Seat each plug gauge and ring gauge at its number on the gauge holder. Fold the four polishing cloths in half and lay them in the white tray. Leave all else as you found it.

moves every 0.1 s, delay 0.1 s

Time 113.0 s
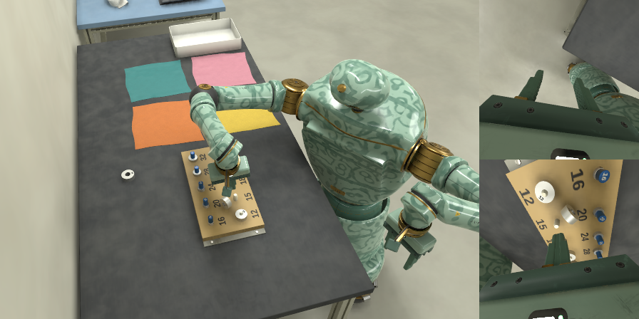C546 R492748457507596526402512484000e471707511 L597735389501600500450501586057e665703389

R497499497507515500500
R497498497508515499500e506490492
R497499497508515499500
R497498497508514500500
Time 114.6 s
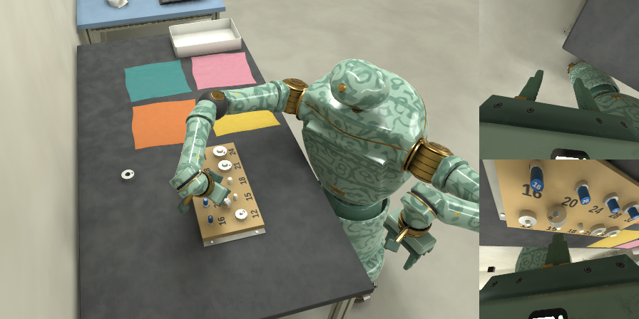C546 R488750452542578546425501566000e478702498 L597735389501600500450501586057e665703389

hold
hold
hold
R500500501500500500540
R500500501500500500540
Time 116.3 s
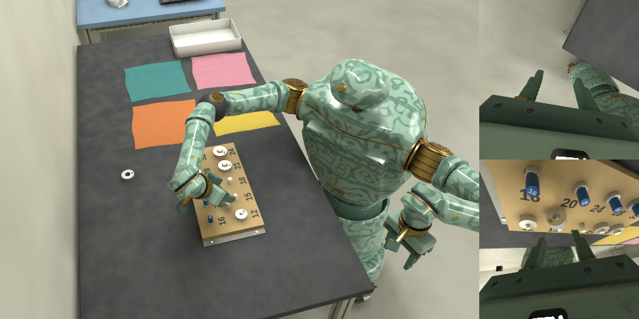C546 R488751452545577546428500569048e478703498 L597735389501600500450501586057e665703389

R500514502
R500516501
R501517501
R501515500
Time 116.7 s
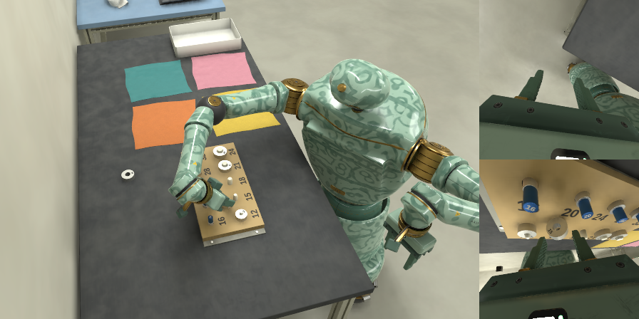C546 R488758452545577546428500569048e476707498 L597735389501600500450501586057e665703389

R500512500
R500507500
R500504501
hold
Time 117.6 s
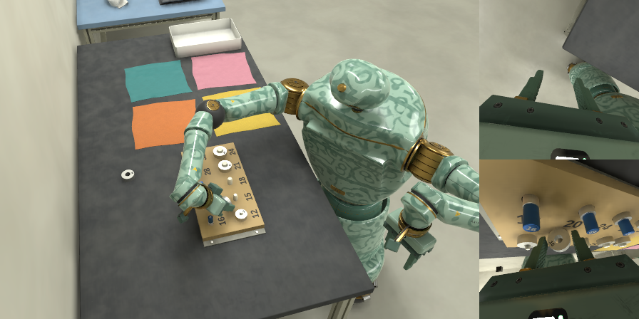C546 R488763452545577546428500569038e476711498 L597735389501600500450501586057e665703389

R500500501500500500490
R500500501500500500490
R501500501500500500490
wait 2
R500498501
R500497501
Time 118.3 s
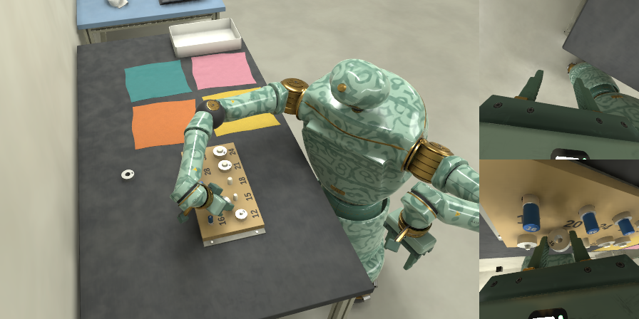C546 R488763452545577546428500569038e476711498 L597735389501600500450501586057e665703389

hold
R501498500
hold
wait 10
R500497501499499500500
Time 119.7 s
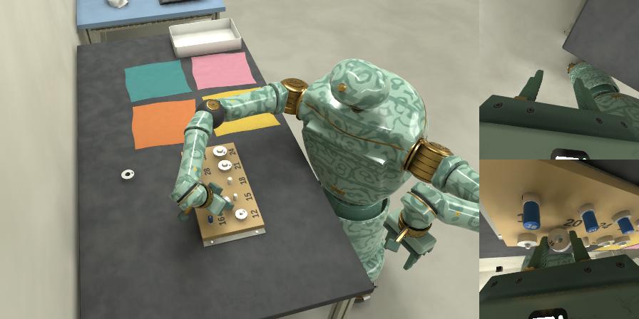C546 R488762452545577546428500569038e476711498 L597735389501600500450501586057e665703389

R500496501497498501500
R500497500494497502500
R500498500491495502500
R500498500488494502500
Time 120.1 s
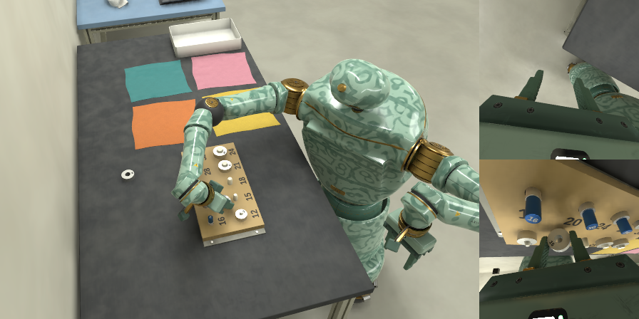C546 R488761452542580543426503567038e475710500 L597735389501600500450501586057e665703389

R500498500487493502500e492497518
R500498500486493502500
R500497500486493503500
R500497500486493503500
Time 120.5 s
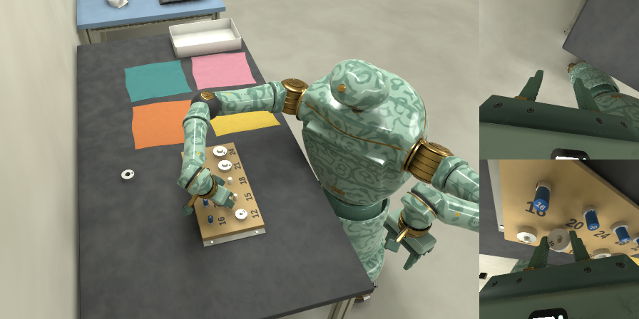C546 R488761452535589531419512557038e472710507 L597736389501600500450501586057e665703389

R500497500486493503500
R500497500487493502500
R500497501487493502500
R500497501486493503500
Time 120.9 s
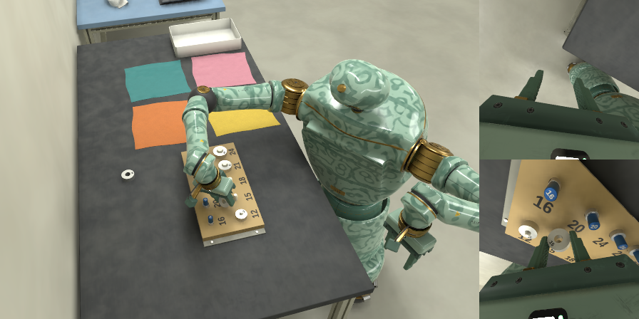C546 R488760452529595516413519545038e469711515 L597735389501600500450501586057e665703389

R500496500486493503500
R500496500486492503500
R501497500486492503500
R501497500486493502500
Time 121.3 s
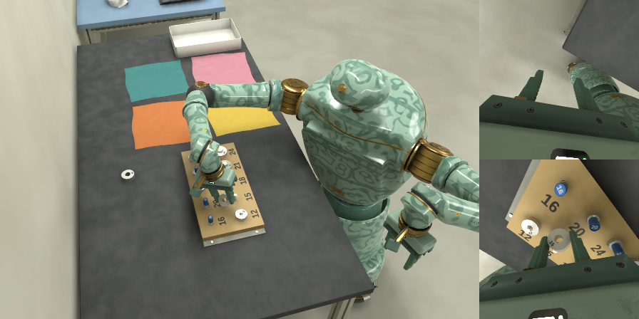C546 R488759451523597499408522531038e467713523 L597735389501600500450501586057e665703389

R500496500487493502500
R500496500487493503500
R500497500486492503500
R500497500486492503500
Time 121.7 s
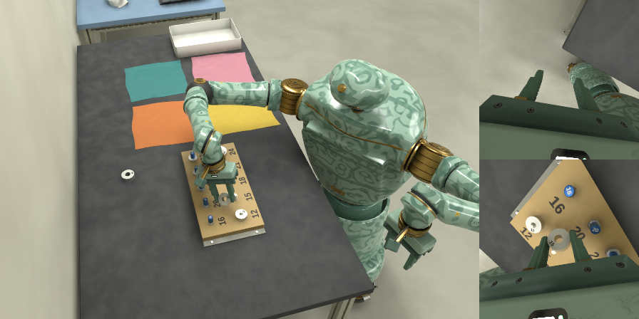C546 R488758451520596482404523517038e465715531 L597735389501600500450501586057e665703389

R500497500486493502500
R501498500486493502500
R501498501486493503500
R502498502486492503500
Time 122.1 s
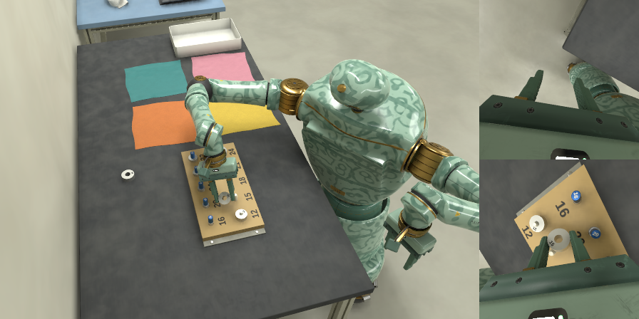C546 R488757451520592465402521501038e465719540 L597735389501600500450501586057e665703389

R504498504486492503500
R506498506486493503500
R508498508486493503500
R510499509487492502500
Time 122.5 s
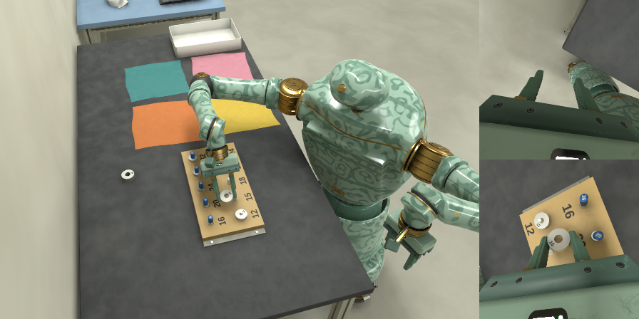C546 R490757453520584449402515487038e466722550 L597735389501600500450501586057e665703389

R510499510486492502500
R509499509486493503500
R509499508486493503500
R507499506488493502500
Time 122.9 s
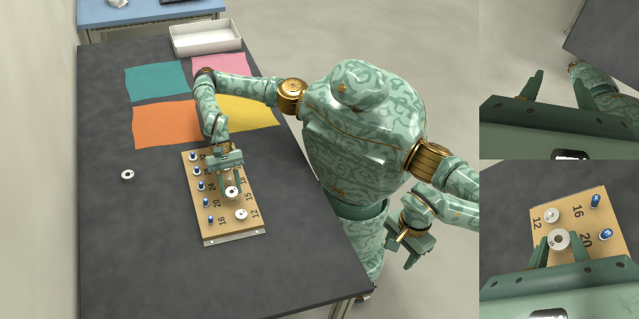C546 R494757456523573436404507474038e469725561 L597735389501600500450501586057e665703389

R504499505489494502500
R502499503492496501500
R501499501495497501500
hold
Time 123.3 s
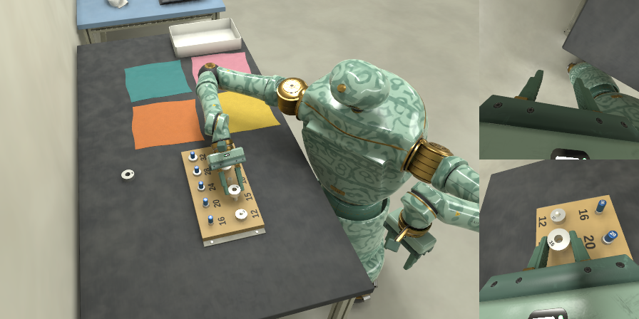C546 R495757458526564428406501466038e472726569 L597735389501600500450501586057e665703389

hold
hold
R502500500
R503501500
R503503500
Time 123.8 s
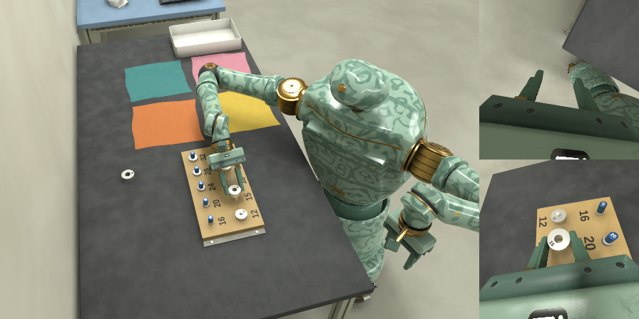C546 R496757457527564428406500465038e472726569 L597735389501600500450501586057e665703389

R502504501
R501504501
R500504501
R500505500
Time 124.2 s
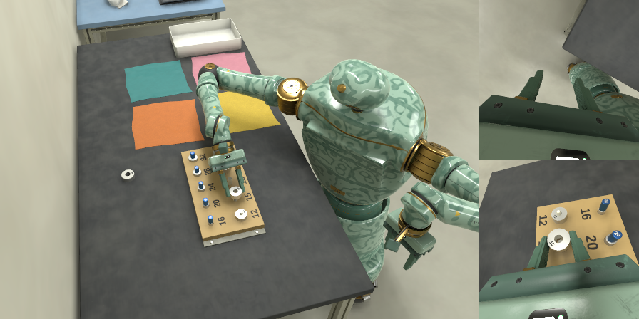C546 R496759457527564428406500465038e472726569 L597735389501600500450501586057e665703389

R500505500
R500504501
R500504501
R501504500
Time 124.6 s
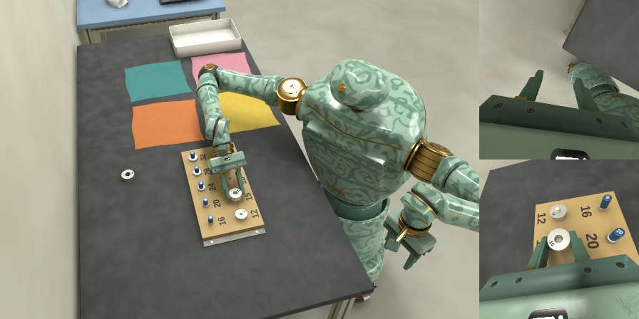C546 R496761457527564428406500465038e472727569 L597735389501600500450501586057e665703389

R501504500
R500504500
R500505501
R501505501
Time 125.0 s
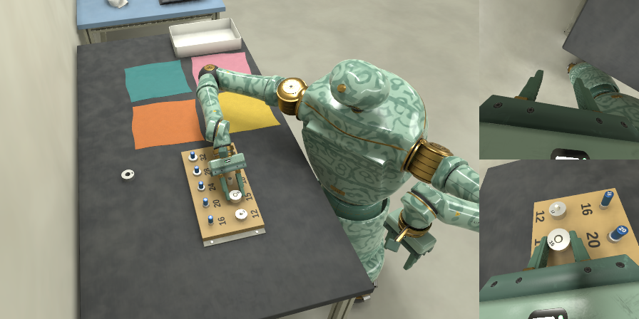C546 R496763457527564428406500465038e472727569 L597735389501600500450501586057e665703389

R501505501
R500503500
R500499500
hold
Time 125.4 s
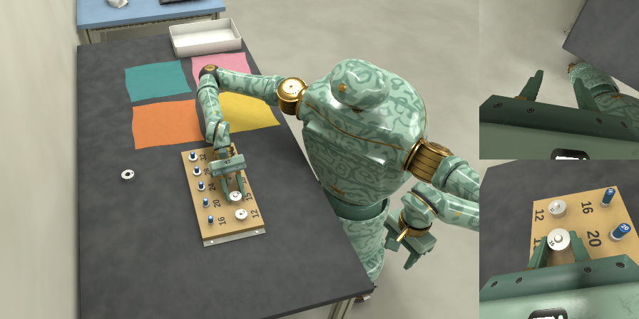C546 R496764457527563427406500465038e473727569 L597735389501600500450501586057e665703389

hold
hold
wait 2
R500499501500500500520
hold
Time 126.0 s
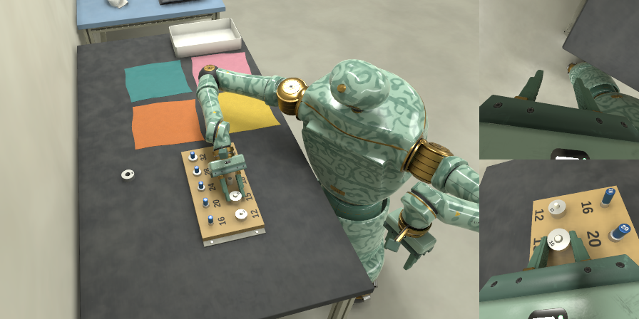C546 R496764457527564428406500465038e472727569 L597735389501600500450501586057e665703389

hold
R501500500
hold
R501496500
R500490501
R500480501
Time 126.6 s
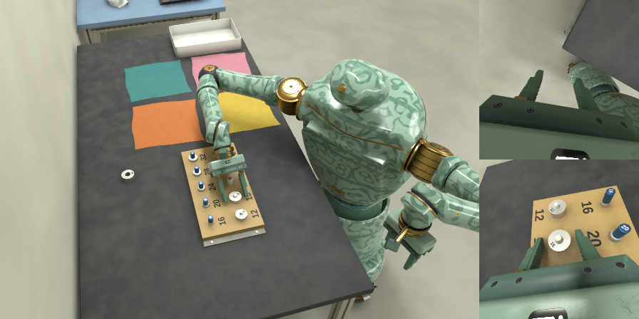C546 R496764457527564428406500465058e472727569 L597735389501600500450501586057e665703389

R499471501
R492467503501499501500
R483469505501498502500
R478479507504495504500
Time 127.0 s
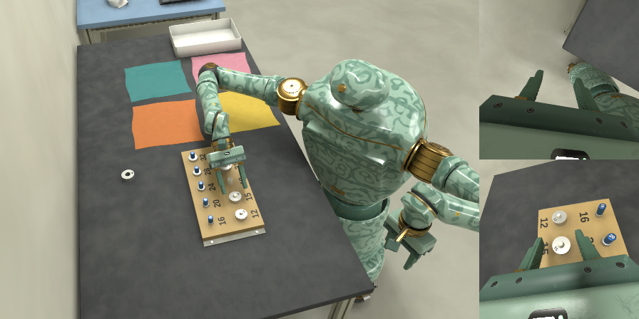C546 R495753458527564428406500465058e472725569 L597735389501600500450501586057e665703389

R478490508506492507500
R473498509508489509500
R467501511508489509500
R463501513508489509500
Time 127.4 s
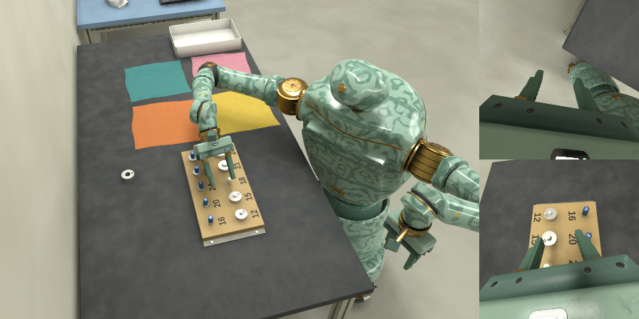C546 R485748461528572436411495455058e471724567 L597735389501600500450501586057e665703389

R462501513509489510500
R462501513509489510500
R461502513509489510500
R460502513509489510500
